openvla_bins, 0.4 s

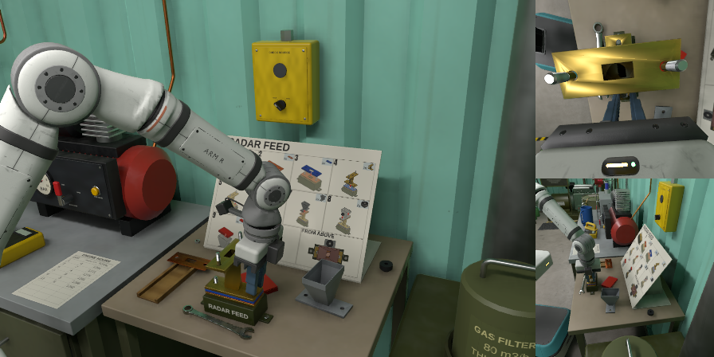R -25 210 907, -10 88 45, 45 -37 81, 17. Camera 612, -5 -93 -38

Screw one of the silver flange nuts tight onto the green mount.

119 126 135 127 128 125 40
